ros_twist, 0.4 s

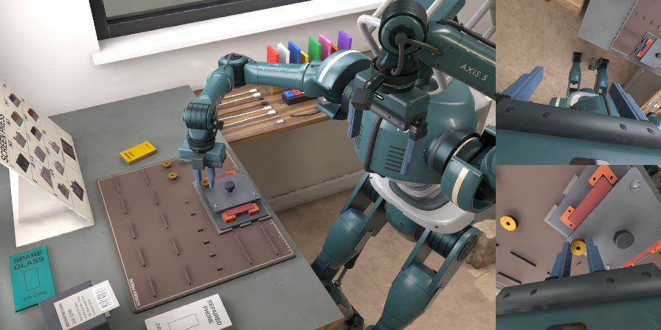R 436 -294 65, 0 0 -100, -69 72 0, 24. L 347 177 436, 0 0 -100, 0 -100 0, 110. Base. Camera 879 600 936, -42 -65 -64, -83 55 -2

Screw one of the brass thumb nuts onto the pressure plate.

right_twist: {linear: {x: 0.000, y: 0.000, z: 0.000}, angular: {x: 0.01, y: 0.00, z: -2.19}}
right_gripper: {position: 0.020}
left_twist: {linear: {x: 0.000, y: 0.000, z: 0.000}, angular: {x: 0.00, y: 0.00, z: 0.00}}
left_gripper: {position: 0.110}
cmd_vel: {linear: {x: 0.000, y: 0.000}, angular: {z: 0.000}}
